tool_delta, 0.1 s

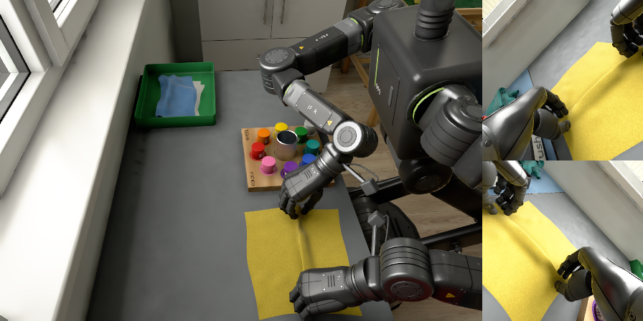R 141 671 448, 2 100 0, -96 2 -29, 10, tips 15 35 124, 21 60 125, 4 60 125, -12 56 122, -28 57 109. L 146 671 244, 1 100 0, 99 -1 -12, 11, tips 15 -35 124, 21 -60 125, 4 -61 125, -12 -57 122, -28 -59 109. Base. Camera 687, 0 74 67, 100 0 0

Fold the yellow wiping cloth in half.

R500500492504500500505t500495501i500504501m500504501r500505501l499505501 L500500492496500500504t500504500i500497500m500497500r500497501l500497501 B500500500
